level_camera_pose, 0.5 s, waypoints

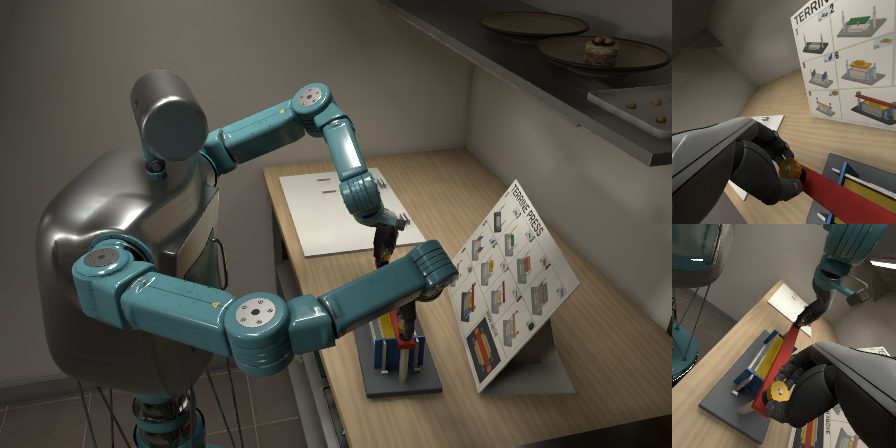R 129 733 905, 0 100 -1, -1 1 100, 24, tips 16 27 124, 24 67 125, 6 66 125. L 102 734 1156, 0 100 0, -40 1 -92, 25, tips 14 -25 124, 24 -65 125, 7 -64 125. Base. Camera 893, 0 50 87, 100 0 0
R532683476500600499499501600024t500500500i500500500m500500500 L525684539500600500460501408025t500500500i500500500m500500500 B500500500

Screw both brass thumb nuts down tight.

R532683476500600500582500557010t501512497i499493498m500493498 L525684539500600500402500482010t501487497i499505498m500506498
